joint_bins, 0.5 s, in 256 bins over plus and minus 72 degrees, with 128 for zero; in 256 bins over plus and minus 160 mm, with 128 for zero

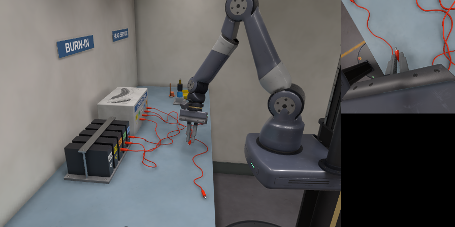R joints 27 36 112 34 40 -127, 389 -78 71, 12 35 -93, 95 -31 0, 10. Torso joints 515. Camera 446 864 557, 3 -93 -37, -100 -3 1

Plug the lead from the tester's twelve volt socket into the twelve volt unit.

108 125 125 136 114 175 0 128
